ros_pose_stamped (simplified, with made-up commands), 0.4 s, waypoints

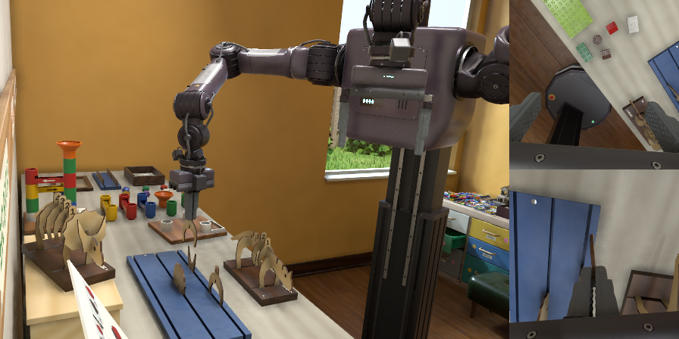R 397 -375 136, 0 0 -100, -100 9 0, 3. L 442 158 413, -1 0 -100, 50 -87 -1, 110. Camera 1110 506 512, -71 -67 -21, -69 72 7
right_pose: {position: {x: 0.3973, y: -0.3752, z: 0.1357}, orientation: {x: -0.676, y: 0.737, z: 0.000, w: 0.001}}
right_gripper: {position: 0.0029}
left_pose: {position: {x: 0.4420, y: 0.1576, z: 0.4133}, orientation: {x: -0.966, y: -0.257, z: 0.002, w: 0.002}}
left_gripper: {position: 0.1100}

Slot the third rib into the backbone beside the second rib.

right_pose: {position: {x: 0.3645, y: -0.2973, z: 0.1933}, orientation: {x: -0.826, y: 0.563, z: 0.003, w: 0.002}}
right_gripper: {position: 0.0000}
left_pose: {position: {x: 0.4419, y: 0.1576, z: 0.4133}, orientation: {x: -0.966, y: -0.257, z: 0.002, w: 0.002}}
